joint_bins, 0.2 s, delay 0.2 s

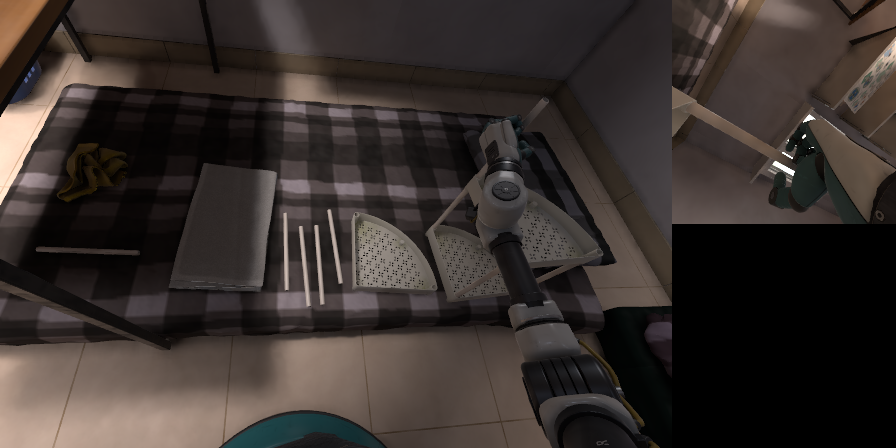R joints 41 39 68 -73 -22 25, 678 -609 587, 33 -95 -1, 94 33 6, 20, tips 17 23 106, 17 71 107, 6 43 74, -9 40 65, -21 39 59. Torso joints 13. Base. Head -17 32. Camera 315 -30 1018, 44 -25 -86, -26 -96 14

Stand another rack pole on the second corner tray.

121 124 143 145 120 109 53 128 128 128 128 128 128 128 128 128 128 128 128 128 128 128 128 128 128 128 128 128
